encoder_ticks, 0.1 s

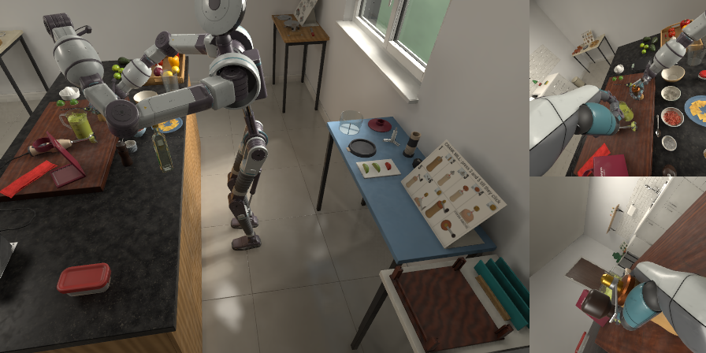R joints 91 41 -123 61 42 61 138, 795 -188 1049, -25 97 5, 97 26 -4, 0, tips 22 53 149, 29 71 150, 6 57 150. L joints 98 32 -55 91 85 -95 7, 697 70 1378, -10 11 -99, -63 76 15, 0, tips 44 -96 117, 40 -136 150, 7 -50 80. Torso joints 554. Base. Camera 26 1503 2036, -8 -72 -69, -99 11 0
3082,2513,644,2741,2528,2738,3621,0,22,53,149,29,71,150,6,57,150,3162,2412,1422,3087,3012,963,2127,0,44,-96,117,40,-136,150,7,-50,80,554,0,0,2048

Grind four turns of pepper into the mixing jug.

3079,2511,645,2737,2530,2743,3625,0,22,52,149,29,72,150,6,58,150,3164,2412,1422,3086,3012,962,2126,0,44,-96,117,40,-136,150,7,-50,80,553,0,0,2048
